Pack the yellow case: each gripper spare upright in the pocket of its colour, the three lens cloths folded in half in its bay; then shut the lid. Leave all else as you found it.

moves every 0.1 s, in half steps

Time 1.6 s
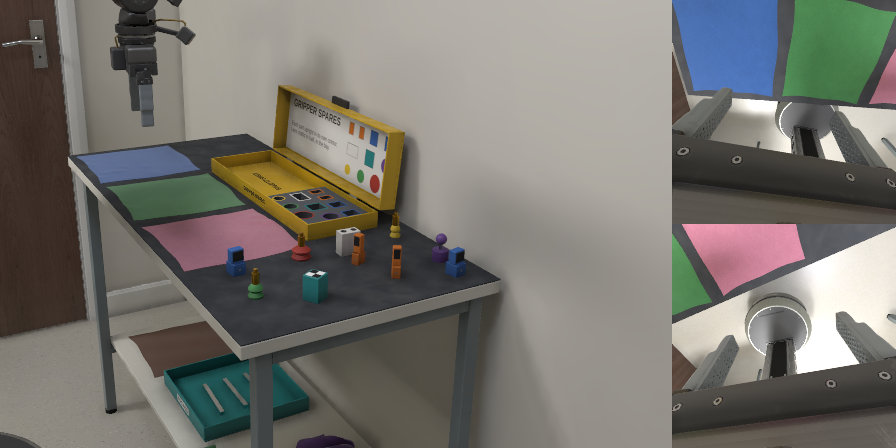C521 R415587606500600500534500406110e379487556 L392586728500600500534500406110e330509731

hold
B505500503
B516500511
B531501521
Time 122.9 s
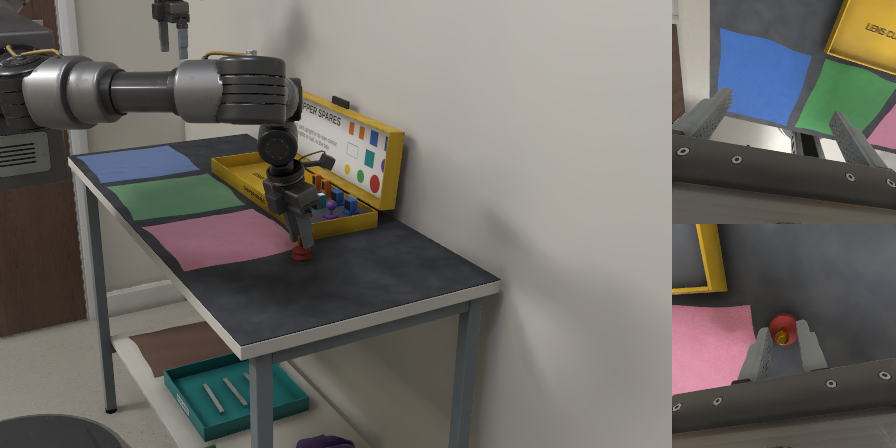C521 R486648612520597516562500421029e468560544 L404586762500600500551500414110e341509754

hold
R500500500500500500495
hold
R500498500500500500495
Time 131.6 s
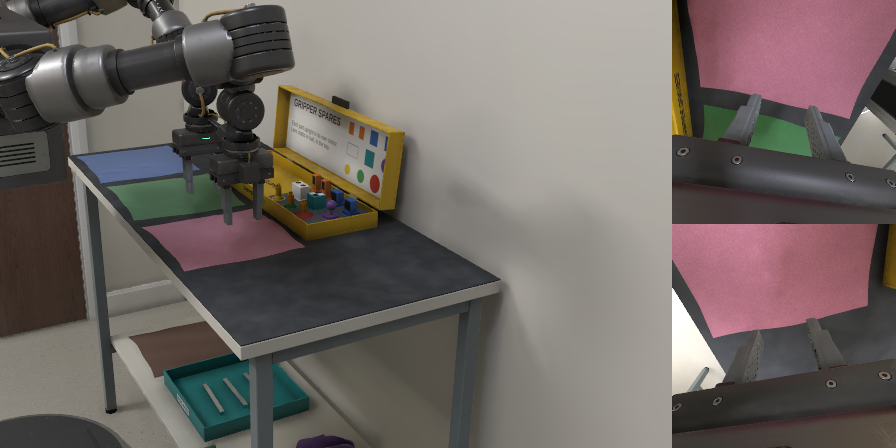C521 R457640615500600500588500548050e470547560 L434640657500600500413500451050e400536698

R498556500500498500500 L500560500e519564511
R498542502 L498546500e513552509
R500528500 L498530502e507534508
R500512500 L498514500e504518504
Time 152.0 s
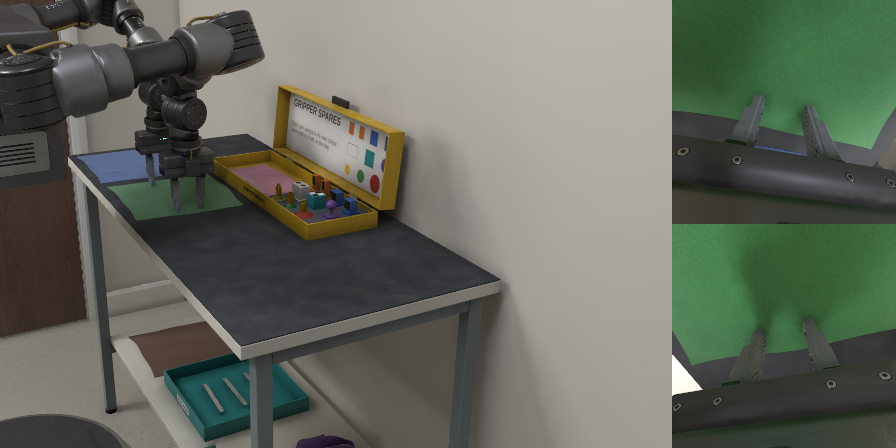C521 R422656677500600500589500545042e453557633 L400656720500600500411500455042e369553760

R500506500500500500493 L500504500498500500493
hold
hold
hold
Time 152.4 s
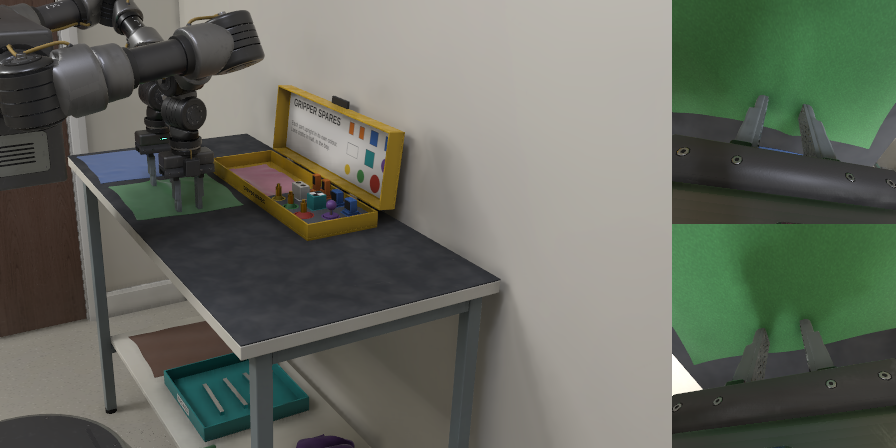C521 R422656677500600500589500545036e453557633 L400656720500600500411500455036e369553761

R500506500500500500492 L500504502500500500492
hold
hold
hold
R502506500502500502493 L500504502500500502493
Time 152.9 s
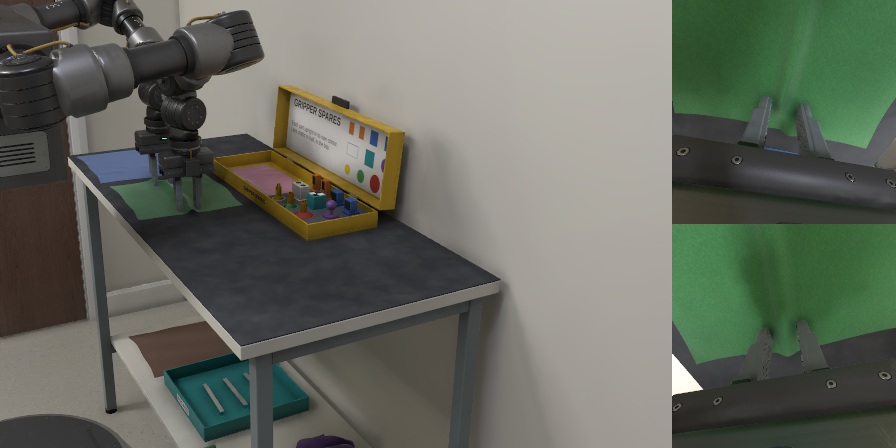C521 R422656677500600500589500545029e453557633 L400656720500600500411500455029e369553761

hold
R502506500500502500500
hold
R502506500500500500492 L500504500500500500493
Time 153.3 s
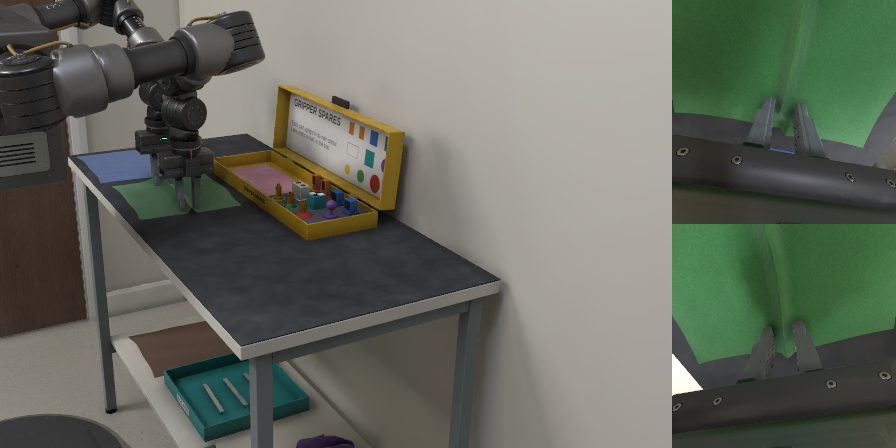C521 R422656677500600500590500545022e453558633 L400656720500600500411500455022e369553760

hold
hold
hold
R500506498500500500493 L500504500500500500492
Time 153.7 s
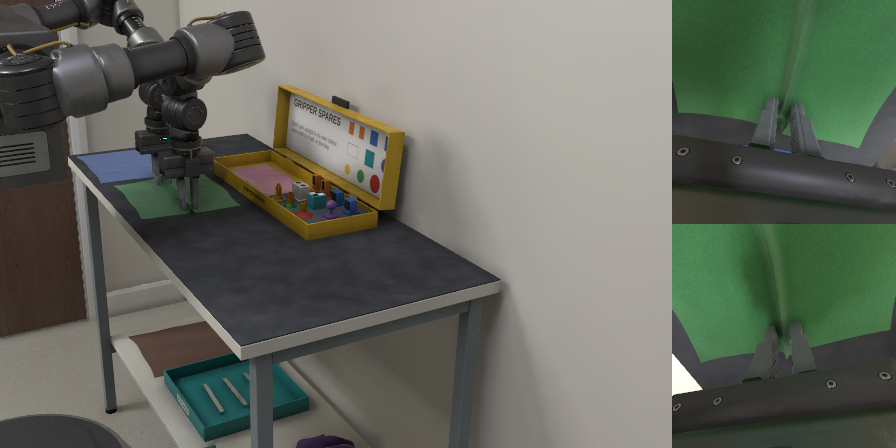C521 R422656677500600500589500545015e453558632 L400656720500600500411500455015e369553760

R500506498500500500493 L500504500500500500492
R502506500500500500495
hold
hold
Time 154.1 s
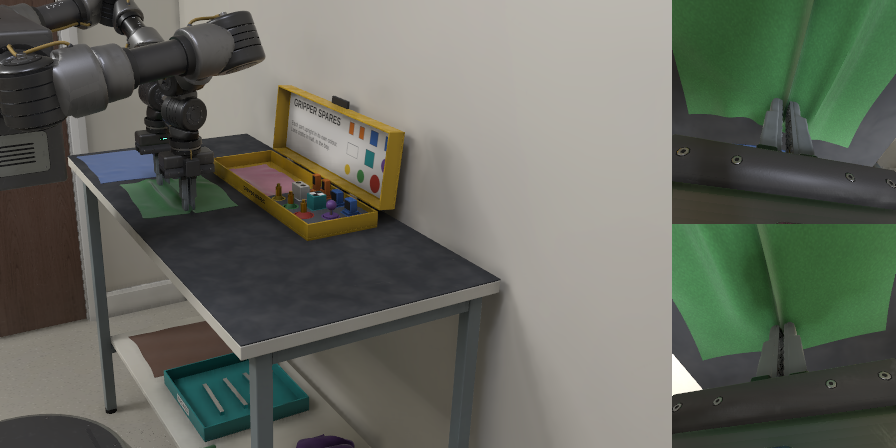C521 R422656677500600501589500545002e453558632 L400656720500600500411500455006e369553760

hold
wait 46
L500504500500500500512
hold
hold
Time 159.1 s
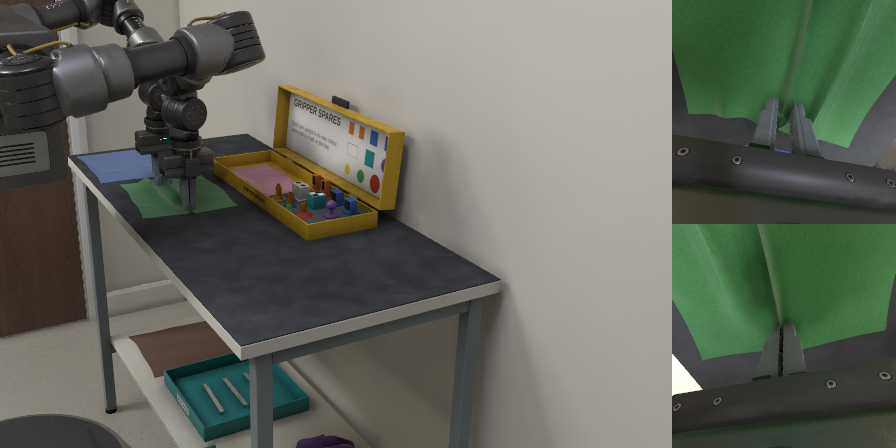C521 R422656677500600500589500545002e453558632 L401656720500600500411500455015e369553760

hold
L500504502498500502512
hold
hold
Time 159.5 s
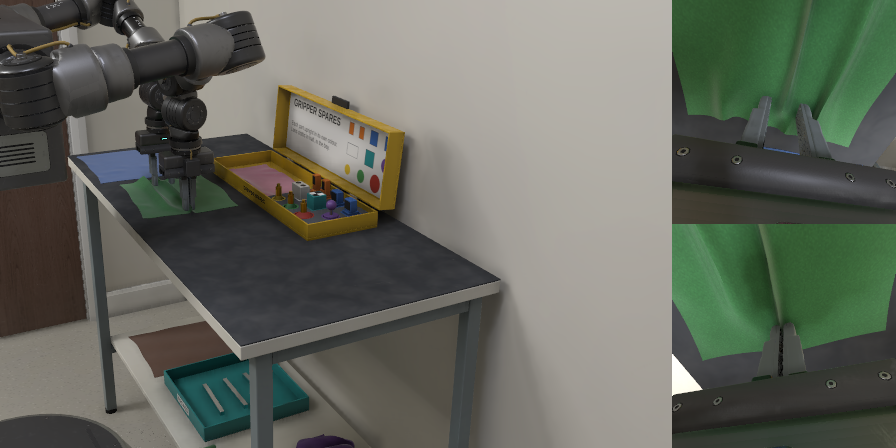C521 R422656677500600501589500545002e453558632 L401656720500600500411500455029e369553760

hold
hold
hold
L500504500500500500492
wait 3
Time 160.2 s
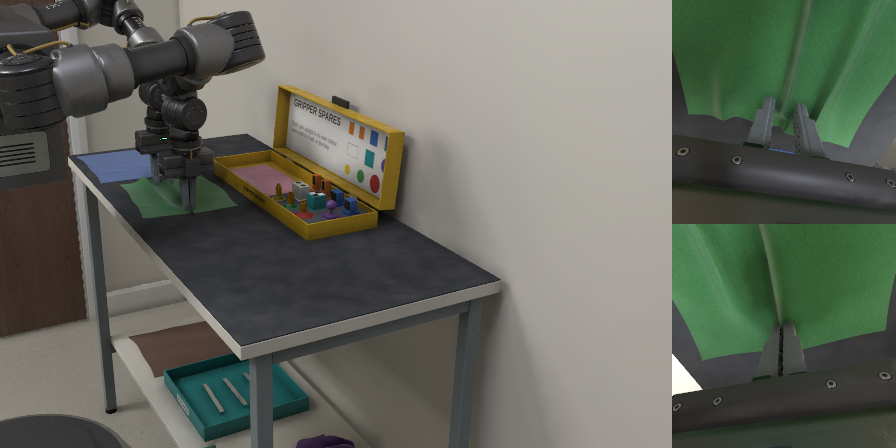C521 R422656677500600500589500545002e453558632 L401656720500600500411500455022e369553760

L500504502500500500490
L500504502500500500490
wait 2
L498504500500500502494
L498504500500500502494
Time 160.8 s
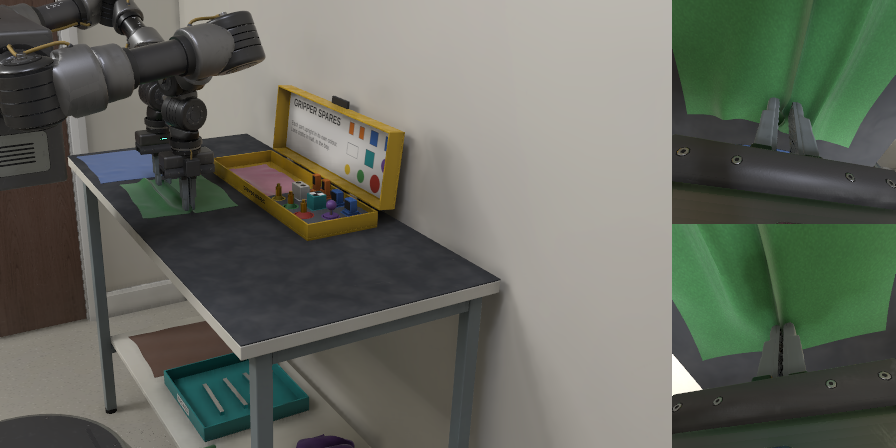C521 R422656677500600500589500545002e453558632 L401656720500600500411500455013e369553760

L500504500500500500494
hold
hold
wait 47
R500500498 L500498502
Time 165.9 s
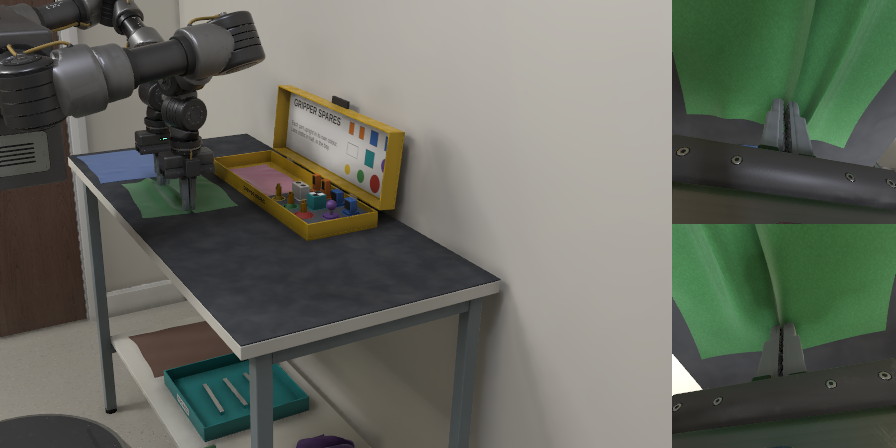C521 R422656677500600500589500545002e453558633 L401656720500600500411500455004e369553760

R500492498 L500490502
R500476500 L500476502500500502495
R500462500 L498462500
R500456498498502500500e494458496 L498456500
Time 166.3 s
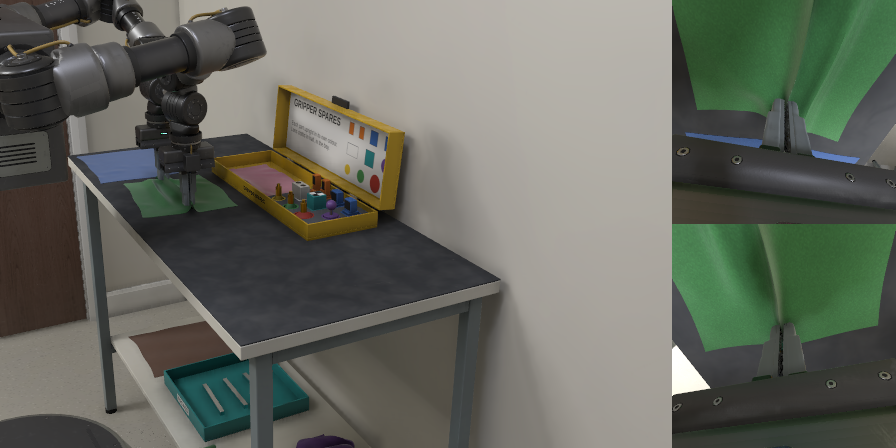C521 R422653677500600501589500545002e453555632 L401653720500600500411499455003e368550760

R500452498e494456494 L498454500
R502448500 L502450500
R502444502 L502446500e486454495
R504440502 L504440502e484450493
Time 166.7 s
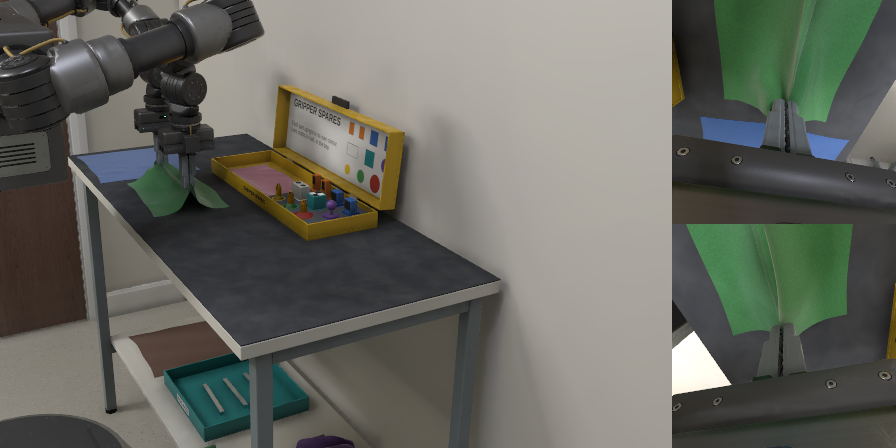C521 R422641677500600500590500544002e452546630 L401641720500600500411500455002e365542760

R506434502 L506434502e480450495
R508430502 L506432504e478452493
R510430505500500498500 L510432505
R518438507500500496500 L518436507502500498500
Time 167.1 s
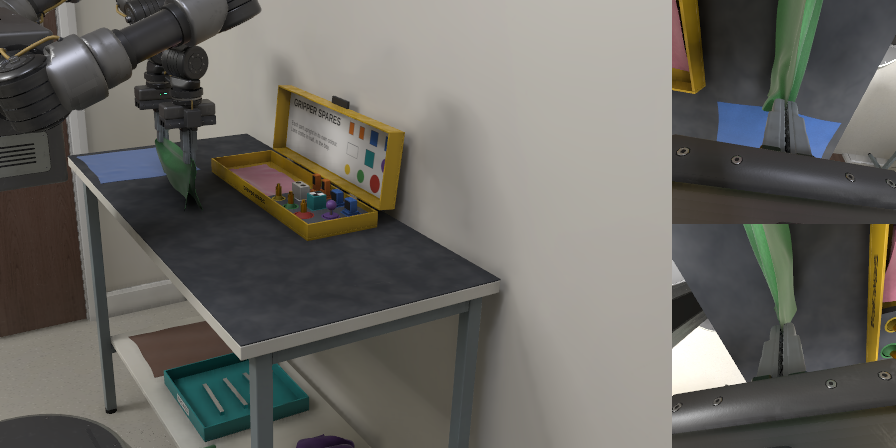C521 R424627677500600500590500544002e451536627 L402628721500600500411500455002e361532758

R527446510502498494500 L525444510502500494500
R545458515505498490500 L541456515505498490500
R559468522507498486500 L555466519507496486500
R567478524507496484500 L565476522509496485500
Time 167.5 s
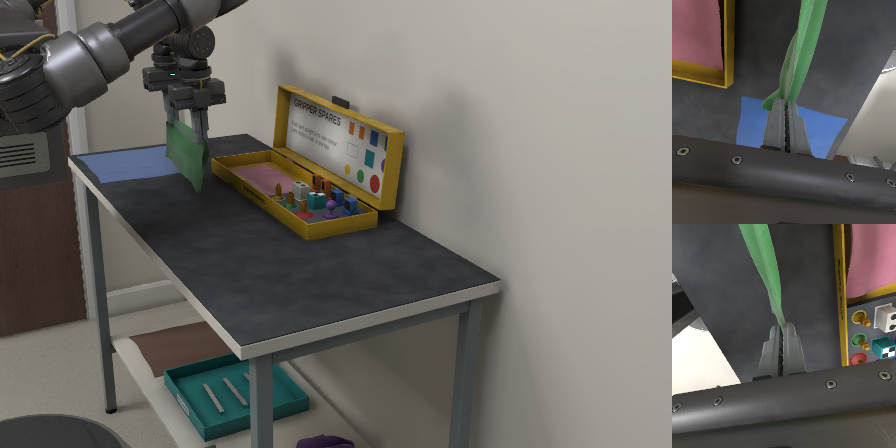C521 R432618680506600503589493545002e449530624 L410618724506600503411506454002e360527756

R571482524509496485500 L569482524509496485500
R571486526509498485500 L569486526509498485500e517492483
R570492530507498484500 L568492530509498485500
R568498532507498486500e493498510 L566498532509498487500
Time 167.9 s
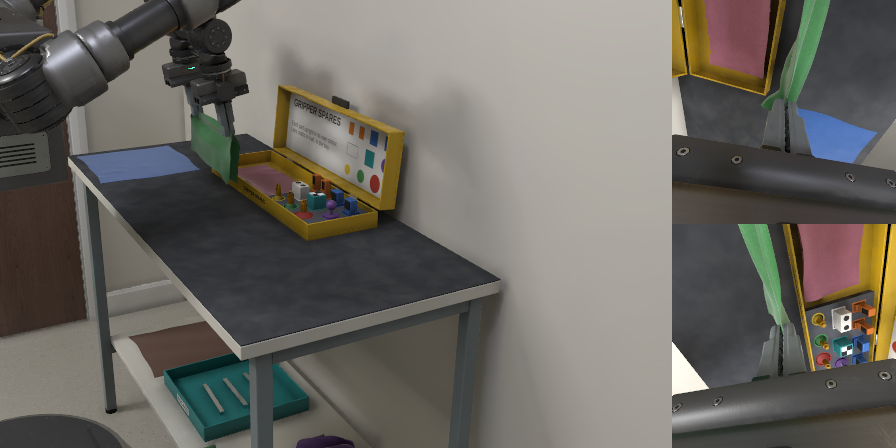C521 R444615685515599508587483546002e449528624 L422615728514599508413516453002e363526753

R568502534507500486500 L566504534507500486500
R566504536507500488500 L566504536507500486500
R566506536507500488500 L566504536507500488500
R566504536507500488500 L566504536507500488500
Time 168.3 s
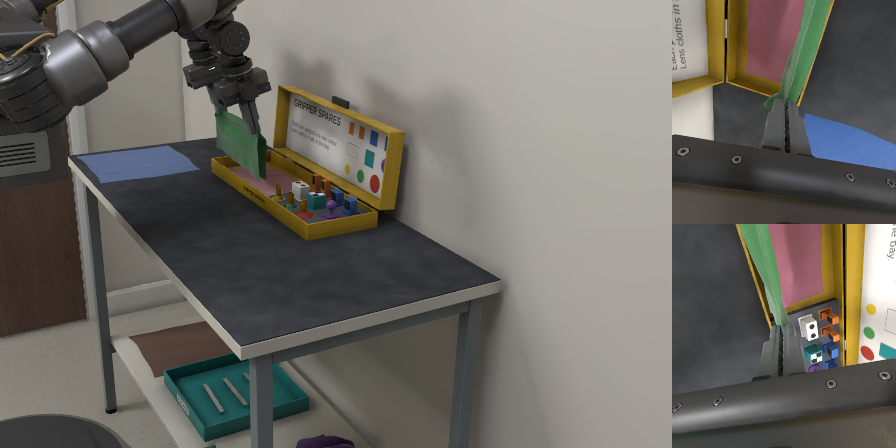C521 R458616692523597512585474546002e448530626 L435615735523596513415526454002e368529751

R566504534507500488500 L566504536507500488500
R566504534507500488500 L564504534507500488500e523512485
R566504536507500486500 L564504534507500488500
R562504534507500488500 L560504534507500488500
